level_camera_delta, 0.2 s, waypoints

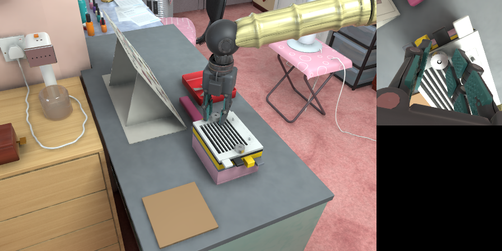R 91 582 730, 0 100 0, 94 0 -34, 35. Base. Camera 705, 1 65 76, 100 -2 0

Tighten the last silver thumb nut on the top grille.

R500500500500403500500 B499500500
